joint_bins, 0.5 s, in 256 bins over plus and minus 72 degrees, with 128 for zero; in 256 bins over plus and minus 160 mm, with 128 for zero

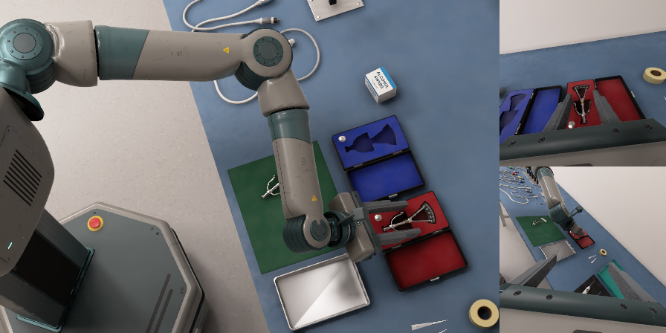R joints 43 29 -17 103 -101 83 -47, 680 -132 1036, 32 78 -54, 94 -19 29, 128. L joints 72 28 -96 89 20 -91 -71, 783 265 842, 64 50 -58, 61 -79 0, 52. Torso joints 702. Camera 789 -263 2335, -22 34 -92, 94 32 -11

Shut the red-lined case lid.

128 128 128 128 128 128 128 255 128 106 130 104 127 133 125 97 128
